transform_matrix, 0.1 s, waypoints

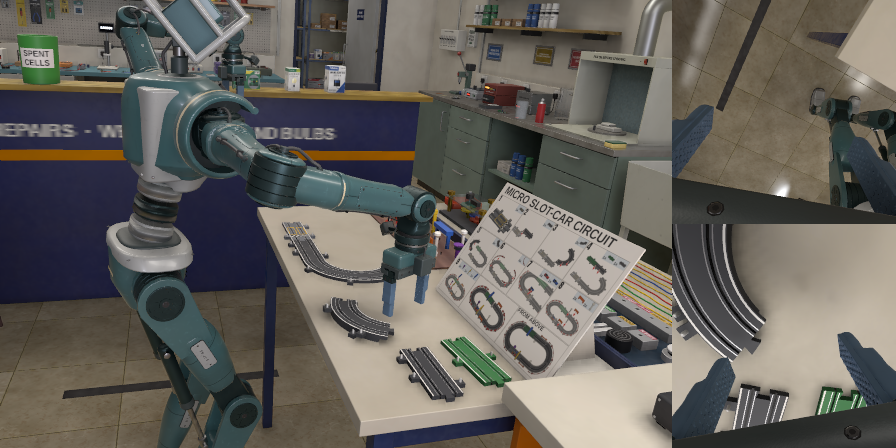R 319 -538 59, 0 0 -100, 98 21 0, 85. L 326 445 319, 0 0 -100, 0 -100 0, 110. Base. Camera -359 -1364 581, 49 81 -33, 86 -50 6
right matrix: -0.209 0.978 -0.002 0.319 0.978 0.209 0.003 -0.538 0.003 -0.001 -1.000 0.059; gripper: 0.085
left matrix: 1.000 0.002 0.001 0.326 0.002 -1.000 -0.001 0.445 0.001 0.001 -1.000 0.319; gripper: 0.110
base: 0.000 0.000 0.000

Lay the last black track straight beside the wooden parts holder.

right matrix: -0.046 0.999 -0.003 0.305 0.999 0.046 -0.003 -0.575 -0.003 -0.003 -1.000 0.060
left matrix: 1.000 0.002 0.001 0.327 0.002 -1.000 0.000 0.445 0.001 0.000 -1.000 0.319
base: 0.000 0.000 0.001
